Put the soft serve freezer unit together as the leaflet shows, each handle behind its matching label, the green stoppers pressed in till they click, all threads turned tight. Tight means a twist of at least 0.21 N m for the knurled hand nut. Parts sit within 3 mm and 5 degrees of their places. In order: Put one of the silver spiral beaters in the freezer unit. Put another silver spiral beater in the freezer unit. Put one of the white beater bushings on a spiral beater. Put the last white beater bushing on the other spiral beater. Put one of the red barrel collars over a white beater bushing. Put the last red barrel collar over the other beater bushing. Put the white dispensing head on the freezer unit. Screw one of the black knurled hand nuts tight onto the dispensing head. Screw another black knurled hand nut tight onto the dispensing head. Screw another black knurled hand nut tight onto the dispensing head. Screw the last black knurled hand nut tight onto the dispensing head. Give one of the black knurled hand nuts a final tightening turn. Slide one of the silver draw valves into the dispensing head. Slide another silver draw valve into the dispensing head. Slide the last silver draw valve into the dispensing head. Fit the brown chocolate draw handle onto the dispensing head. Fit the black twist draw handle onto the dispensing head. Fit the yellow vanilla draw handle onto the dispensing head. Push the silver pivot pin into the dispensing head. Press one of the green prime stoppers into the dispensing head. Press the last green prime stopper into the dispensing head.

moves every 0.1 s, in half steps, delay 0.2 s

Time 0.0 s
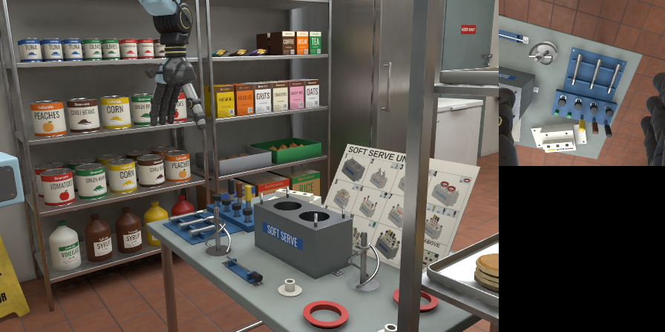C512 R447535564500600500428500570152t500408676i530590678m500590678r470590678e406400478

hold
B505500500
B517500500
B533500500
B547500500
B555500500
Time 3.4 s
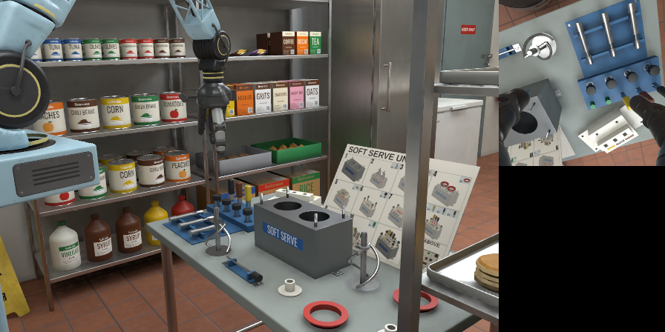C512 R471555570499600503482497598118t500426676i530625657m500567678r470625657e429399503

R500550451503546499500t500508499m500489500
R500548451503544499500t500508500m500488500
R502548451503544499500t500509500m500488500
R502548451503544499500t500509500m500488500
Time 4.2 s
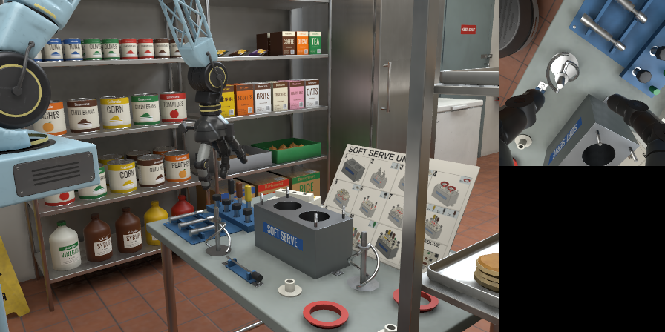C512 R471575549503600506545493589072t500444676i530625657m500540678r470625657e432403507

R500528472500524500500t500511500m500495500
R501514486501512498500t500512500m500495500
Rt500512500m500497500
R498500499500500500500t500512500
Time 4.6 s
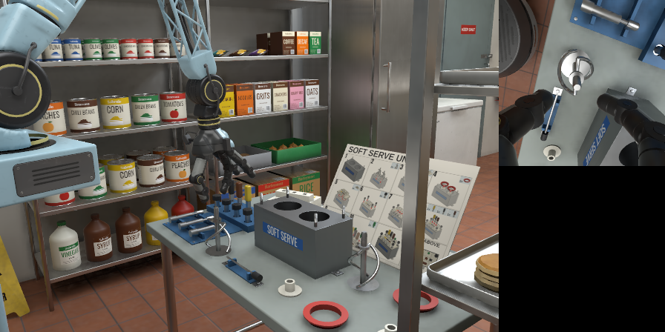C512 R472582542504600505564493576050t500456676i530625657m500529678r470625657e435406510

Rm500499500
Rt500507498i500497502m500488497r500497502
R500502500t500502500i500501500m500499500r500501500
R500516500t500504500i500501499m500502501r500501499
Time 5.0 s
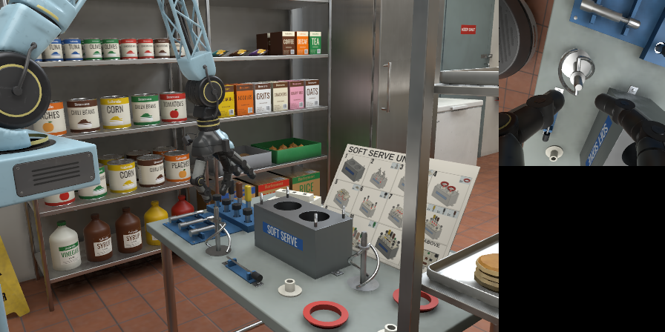C512 R471583542505600505565493576035t500468676i530625657m500526678r470625657e435406510

R498534499
R497548501
R497550501m500498500
R497542501t500504500m500494500
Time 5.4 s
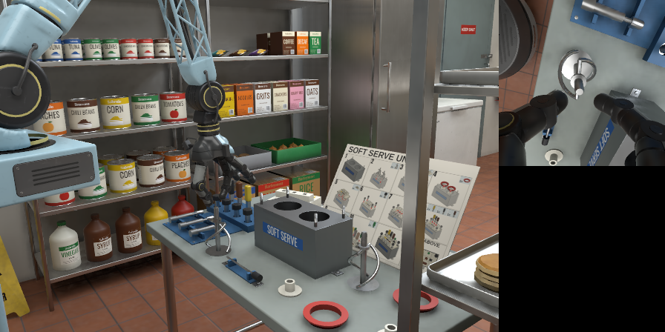C512 R471587542505600505565493576030t500472676i530624657m500525678r470624657e437408512

R498530499t500505500
R498514499502500501500t500505500m500494500
Rt500505500m500494500
R500500500t500505500m500494500
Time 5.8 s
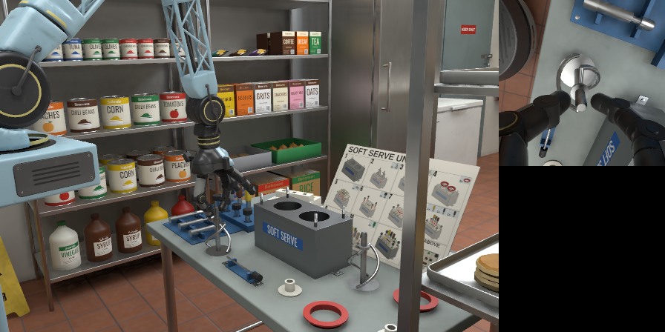C512 R471595542504600505565493576021t500475676i530624657m500520678r470624657e442415516

Rt500505500m500494500
Rt500505500m500499499
Rt500501500m500498499
Rt500506498i500497503m500487495r500497503
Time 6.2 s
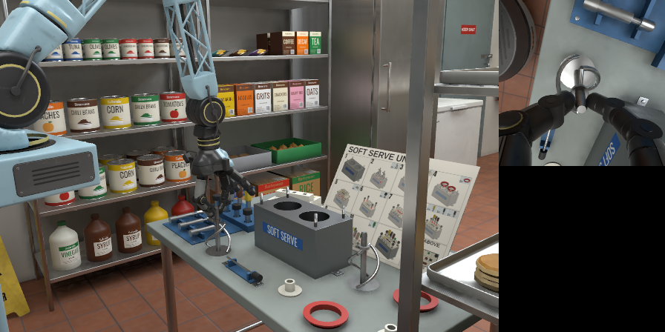C512 R471595542504600506565493576011t500480676i530624657m500515679r470624657e444415516

Rt500513494i500494505m500476489r500494505
Rt500518492i500493506m500470485r500493506
Rt500518492i500492506r500492506
R500494500t500518492i500492506r500492506
R500474500i500492506r500492506
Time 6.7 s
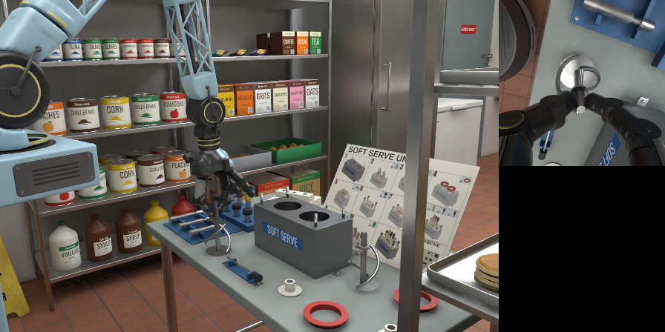C512 R471596542504600506565493576007t500482676i530620661m500513678r470620661e444415516

R503448499500502500500i500492505r500492505
R504412500500504500500i500492505r500492505
R509384499500506500500i500492505r500492505
R523370501498506499500i500492505r500492505
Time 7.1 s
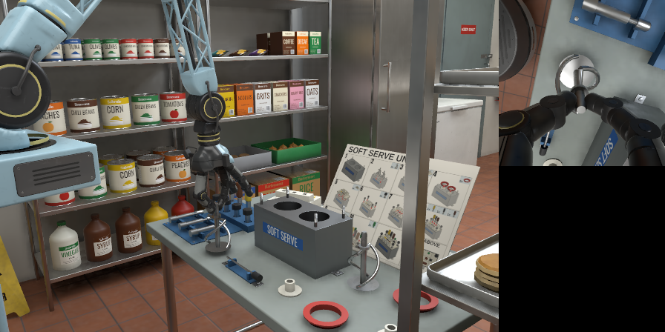C512 R471591542504600506565493576007t500482675i530610668m500512678r470610668e441412514

R539370500498508499500i500492504r500492504
R563384503499510502500
R587400504499512502500i500496502r500496502e481478467
R613430503499512502500i500497501r500497501
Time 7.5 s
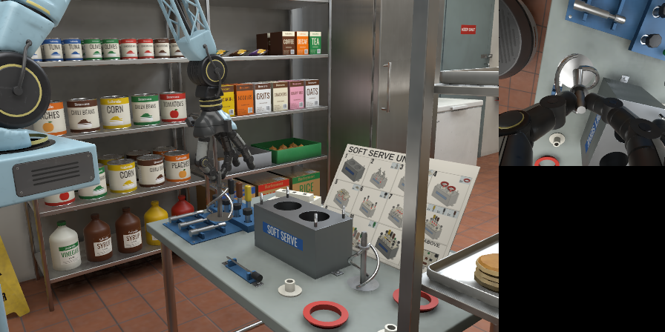C512 R475567542505600506568492573007t500482675i530600674m500512678r470600674e426397501

R626458506498510499500
R633482505498508499500
R630496503500508500500
R611514502501508498500
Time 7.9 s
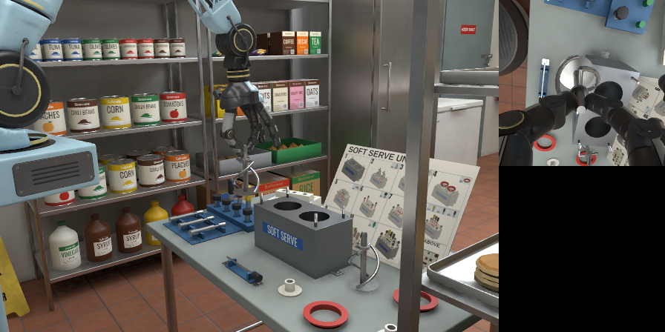C512 R496551543504600505574493567007t500482675i530595676m500512678r470595676e427396498

R585530503501508498500
R548534504501506498500
R521530502501504498500
R503516499
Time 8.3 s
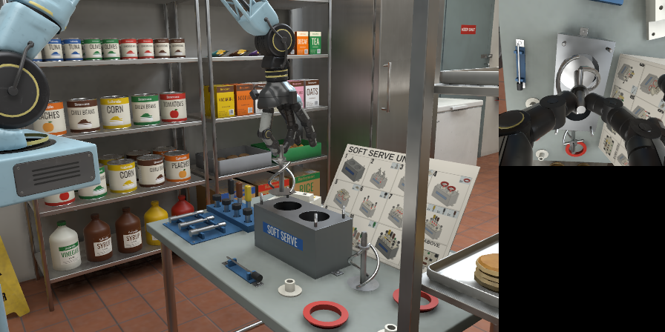C512 R519554543504600504577494563007t500482675i530595676m500513678r470595676e441405502

R498504499
hold
hold
R497512501501502498500
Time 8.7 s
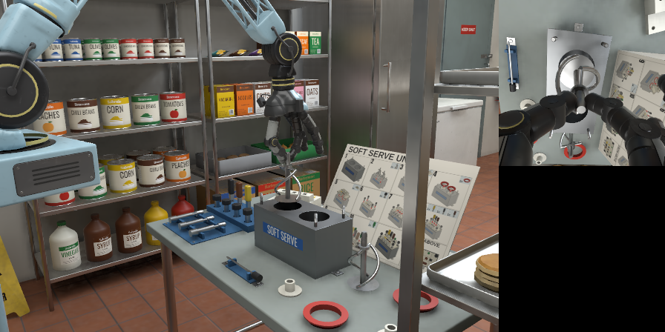C512 R522558543505600504579493562007t500482675i530595676m500512678r470595676e444408504

R495528502501504496500
R495550502
R497562501
R500570500
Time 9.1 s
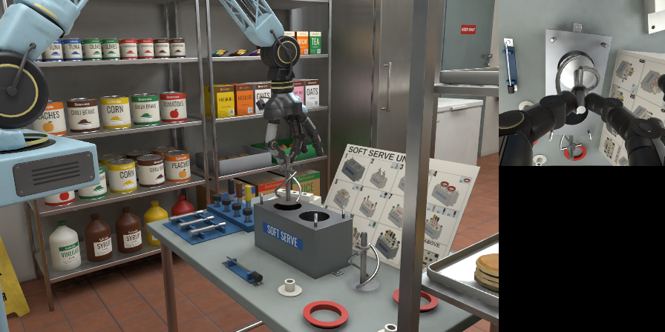C512 R521561544506600505579492560007t500482675i530595676m500512678r470595676e445408505

R500574500
R500574500
R500572500
R501562498
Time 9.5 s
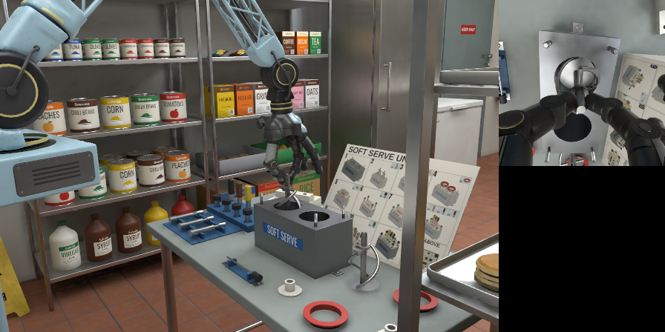C512 R521576544506600505579492560007t500482675i530595676m500512678r470595676e451416509

R498550499
R500532500
R500520500
hold
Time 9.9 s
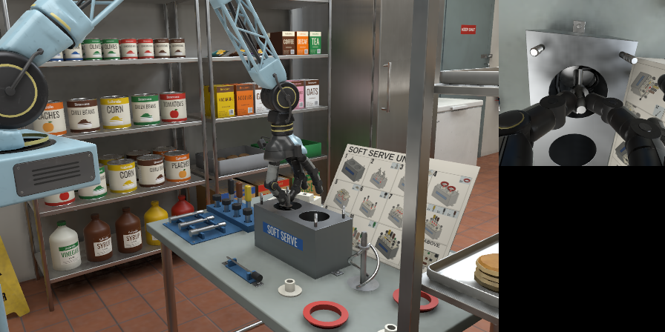C512 R521589544506600505580492560007t500482675i530595676m500512678r470595676e458424513

hold
hold
R498502499t500514494m500479490
Rt500505498m500493497
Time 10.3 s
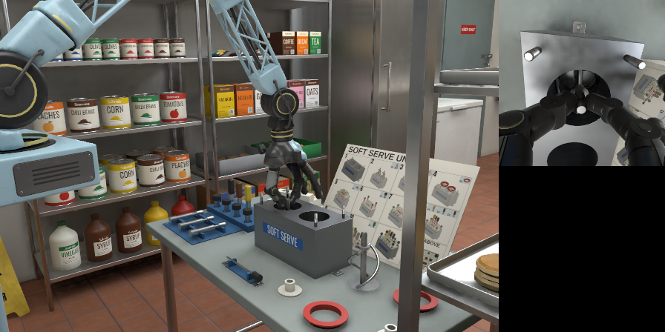C512 R521592544507600505579491560007t500482675i530595676m500513678r470595676e460425513

R498500499t500499500m500500501
Rm500500499
Rt500499500m500500499
Rt500499500m500500499
Rt500497500m500502500
Rt500492500i500510495m500507500r500510495
Rt500494500i500517491m500508500r500517491
Ri500517490m500505500r500517490
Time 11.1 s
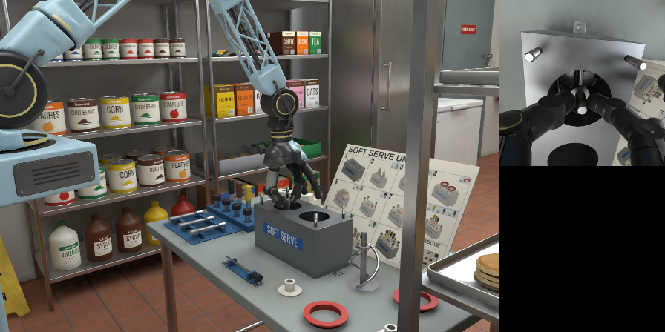C512 R521592544507600505579492560013t500480676i530595676m500516678r470595676e460426513

R500496500t500500501i500516489r500516489
R500478500t500501500i500513490r500513490
R504460495500506500500t500498500m500502500
R519452473499532502500i500506495m500503500r500506495
